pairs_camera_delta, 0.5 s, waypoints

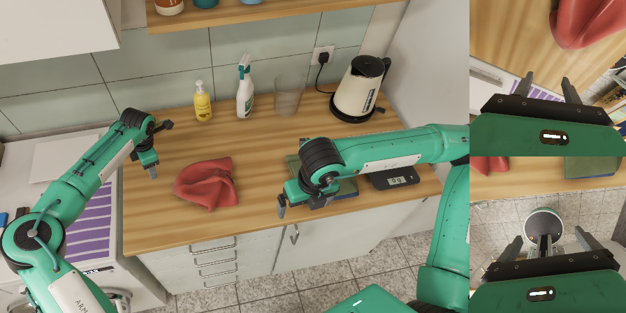R 171 125 794, 2 56 83, 96 -24 14, 110. L -271 34 1016, -6 59 81, 50 72 -49, 60. Base. Camera 1871, -2 -56 -83

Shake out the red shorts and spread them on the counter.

R: position x=+0 y=+0 z=+0 rotation rx=+0.1 ry=+0.0 rz=+0.0 | L: position x=+63 y=-9 z=+46 rotation rx=+1.7 ry=-7.0 rz=-16.7
